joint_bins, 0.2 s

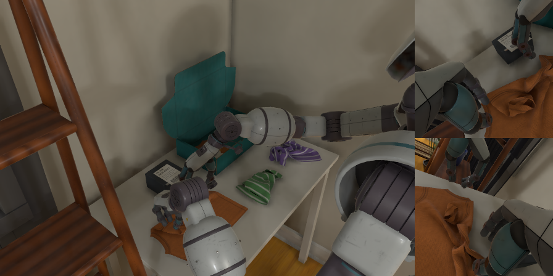R joints 68 25 -59 98 56 -64 -6, 687 83 90, 2 2 -100, 45 89 3, 51, tips 21 23 153, 30 94 154, 5 94 155. L joints 28 26 -3 123 20 -89 17, 623 284 100, 0 -1 -100, -100 -1 0, 18, tips 21 -39 153, 29 -77 155, 6 -78 155. Torso joints 496. Base. Camera 7 776 999, 55 -60 -58, -74 -67 -1

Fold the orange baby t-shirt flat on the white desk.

134 128 126 118 151 128 95 117 128 127 128 128 129 128 128 129 128 134 128 125 118 130 133 123 24 129 124 127 128 130 127 128 129 128 128 128 128 128
